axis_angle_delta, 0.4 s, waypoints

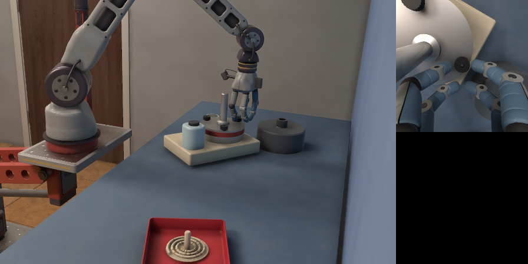R 802 232 109, -1 0 -100, 23 97 0, 27, tips 18 -22 147, 18 22 147, -18 11 144, -18 -11 144. Camera 1111 -1124 551, -30 89 -34, 94 34 4

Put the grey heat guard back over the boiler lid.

position: 3.3 2.3 3.2; rotation: 0.08 -0.17 -0.98 0.2; gripper: 3.4; thumb: 0.1 -0.4 0.0; index: 0.0 0.4 0.0; middle: 0.0 1.4 0.3; ring: 0.0 -1.3 0.3
